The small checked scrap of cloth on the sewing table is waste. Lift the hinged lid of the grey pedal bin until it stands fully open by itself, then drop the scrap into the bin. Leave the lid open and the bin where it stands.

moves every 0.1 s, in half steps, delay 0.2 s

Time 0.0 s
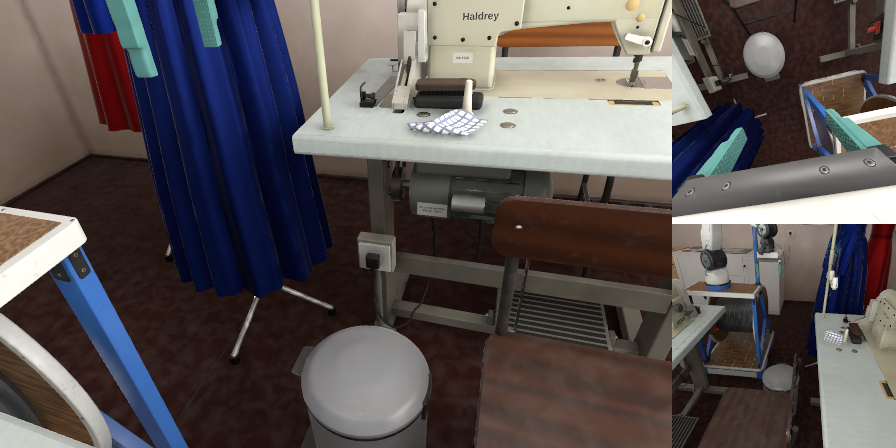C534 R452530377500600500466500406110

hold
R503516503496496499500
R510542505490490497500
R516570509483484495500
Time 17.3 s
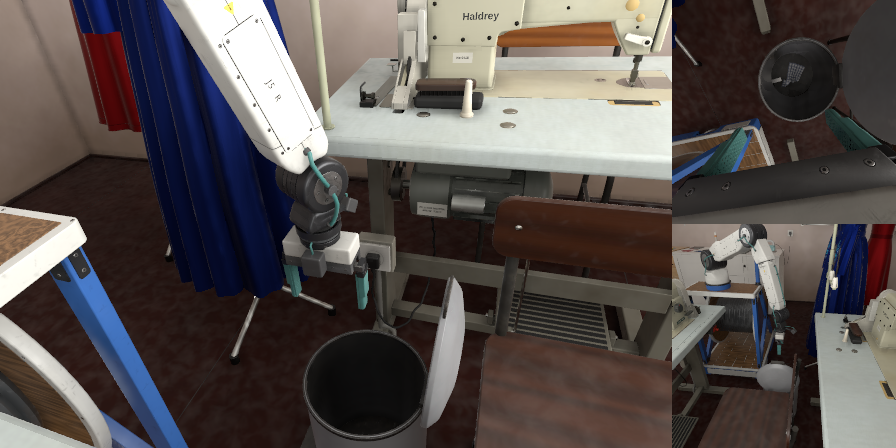C534 R482635387500600500594500466110

hold
hold
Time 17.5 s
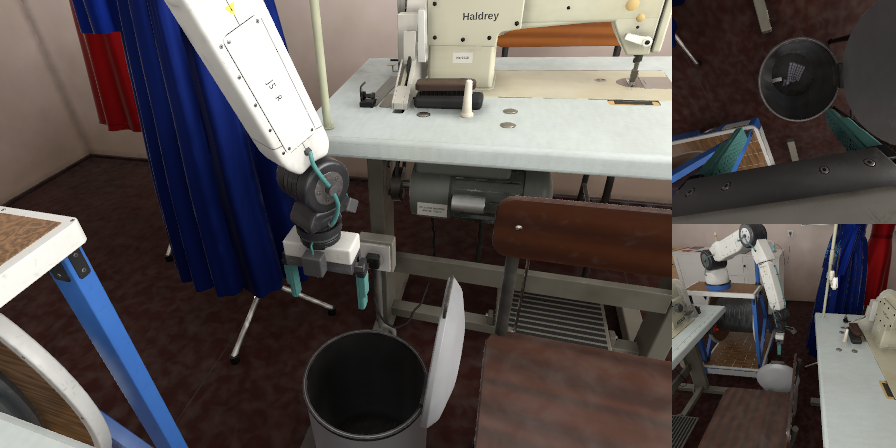C534 R482635387500600500594500466110

hold
hold
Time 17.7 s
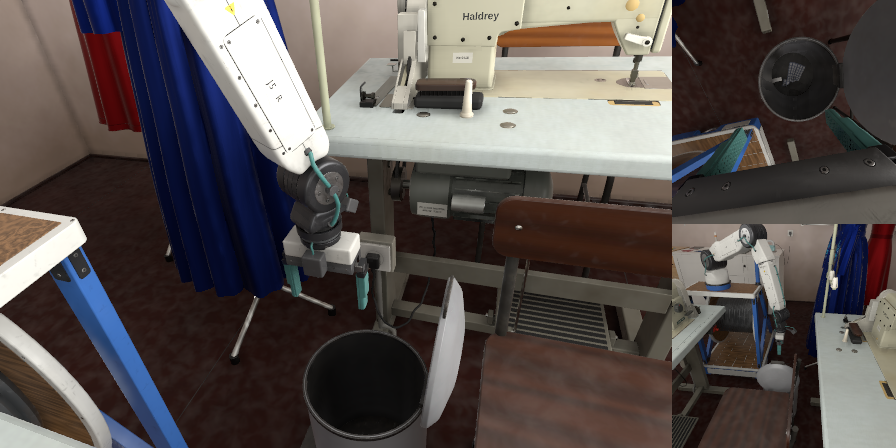C534 R482635387500600500594500466110

hold
hold
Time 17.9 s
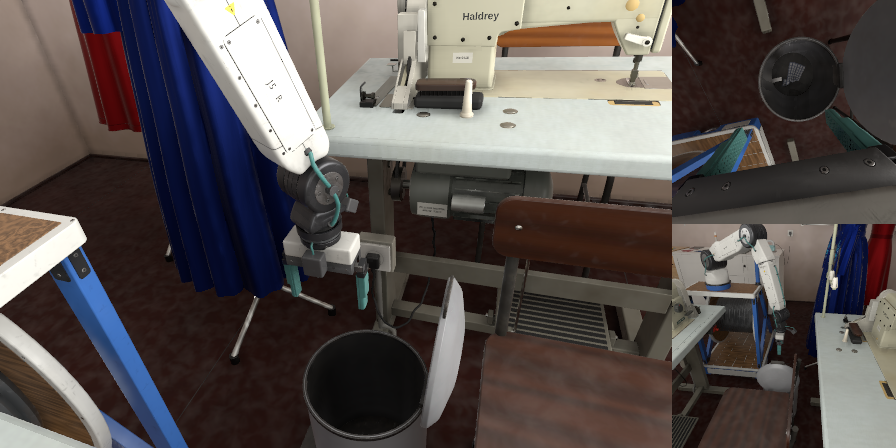C534 R482635387500600500594500466110

hold
hold
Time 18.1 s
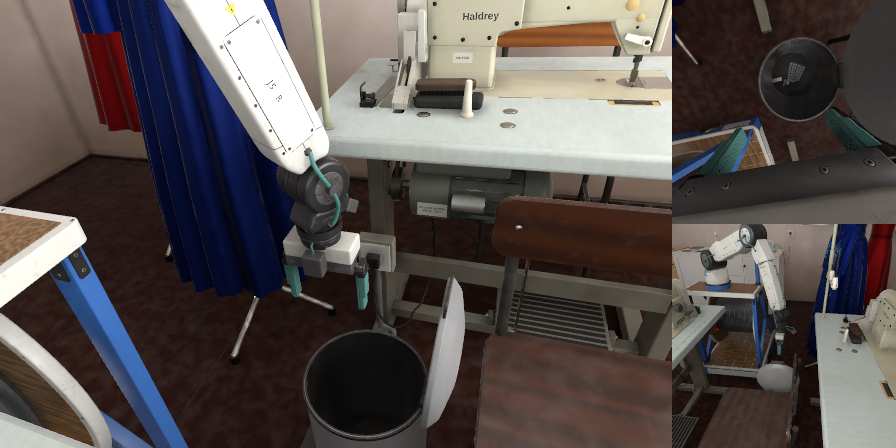C534 R482635387500600500594500466110

done
